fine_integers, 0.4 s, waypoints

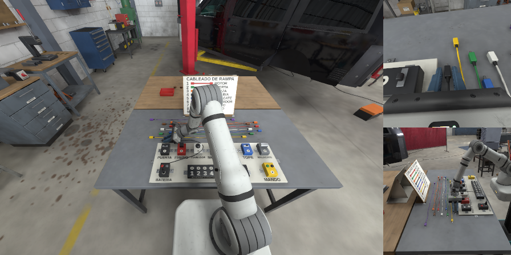R 566 334 858, 0 84 -54, 100 0 -1, 21. Base. Head 0 46. Camera 5 150 1561, 70 0 -72, 0 -100 0
56627,33404,85842,-16207,-16072,-8748,2077,0,0,0,-14,8008

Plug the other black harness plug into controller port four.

56642,33409,85713,-16213,-16072,-8763,0,4,3,-3,-12,8000
